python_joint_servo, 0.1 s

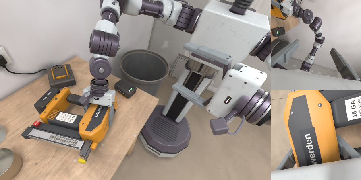R joints 109 44 -124 86 -46 9 -61, 653 -285 995, 36 21 -91, 31 -95 -10, 86. L joints 90 17 -52 61 -70 50 -39, 560 -80 1318, -30 -94 -14, -6 -13 99, 104. Torso joints 765. Camera 859 -70 1526, -62 -25 -75, -50 85 13
right.servo_j([1.902, 0.764, -2.161, 1.500, -0.798, 0.156, -1.063])
right.gripper.move(0.086)
left.servo_j([1.579, 0.301, -0.914, 1.072, -1.221, 0.868, -0.688])
left.gripper.move(0.104)
torso.move(0.765)

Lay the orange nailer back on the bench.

right.servo_j([1.860, 0.662, -2.163, 1.392, -0.817, 0.054, -0.947])
right.gripper.move(0.076)
left.servo_j([1.575, 0.316, -0.920, 1.106, -1.191, 0.869, -0.658])
torso.move(0.766)
